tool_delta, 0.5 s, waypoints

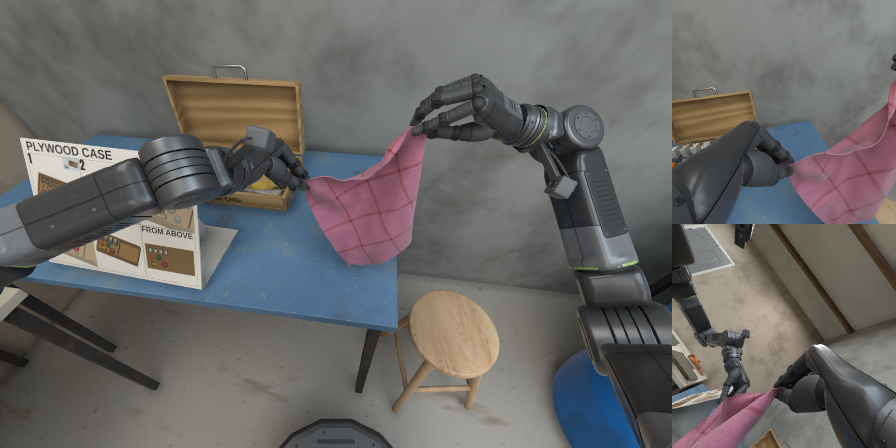R 129 195 385, -90 38 22, -43 -86 -25, 0, tips 12 43 124, 21 50 125, 4 52 126, -13 47 122, -27 49 109. L -62 308 401, 55 80 22, 2 25 -97, 0, tips 12 -41 125, 21 -51 126, 4 -51 126, -13 -47 122, -28 -49 109. Base. Head 0 42. Camera 560, 0 73 69, 100 0 0

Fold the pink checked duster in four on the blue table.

R513460491490479507500t505519492i500488495m500492497r500500500l500500500 L513489471487465516500t505477491i498513495m500506497r500500500l500499500 B500500500
